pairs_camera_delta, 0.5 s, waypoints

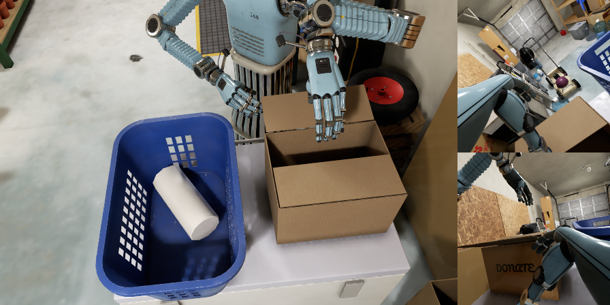R 99 -188 1314, 88 32 36, 14 54 -83, 108, tips 16 23 126, 25 155 127, 7 155 127, -11 156 122, -28 156 103. L 227 -91 947, 9 61 79, -7 -79 61, 108, tips 16 -23 126, 25 -156 127, 6 -155 127, -11 -156 122, -28 -154 105. Camera 1155, -9 -61 -79

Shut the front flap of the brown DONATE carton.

R: position x=+23 y=-14 z=-56 rotation rx=-0.4 ry=-0.3 rz=+0.2 | L: position x=+0 y=+0 z=+0 thumb thumb_x=+0 thumb_y=+1 thumb_z=+0 index index_x=+0 index_y=+0 index_z=+0 middle middle_x=+0 middle_y=+0 middle_z=+0 ring ring_x=+0 ring_y=+0 ring_z=+0 little little_x=-1 little_y=-4 little_z=-3
